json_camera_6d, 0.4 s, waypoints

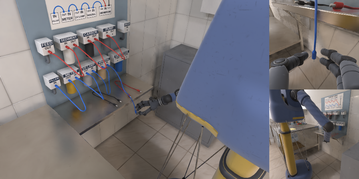R 31 173 1484, -90 38 21, -4 -57 82, 34, tips 0 -29 176, 15 28 178, -15 28 178. Base. Camera 1644, 4 -82 -57
{"arm": {"position": [0.031, 0.173, 1.484], "rotation": [-0.430, -0.729, -0.532, -0.044, -0.572, 0.819], "gripper": 0.034, "thumb": [0.000, -0.029, 0.176], "index": [0.015, 0.028, 0.178], "middle": [-0.015, 0.028, 0.178]}, "base": [0.000, 0.000, 0.000]}

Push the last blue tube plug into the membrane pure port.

{"arm": {"position": [0.018, 0.179, 1.487], "rotation": [-0.432, -0.728, -0.532, -0.043, -0.572, 0.819], "gripper": 0.022, "thumb": [0.000, -0.022, 0.177], "index": [0.015, 0.022, 0.178], "middle": [-0.015, 0.021, 0.179]}, "base": [0.000, 0.000, 0.000]}
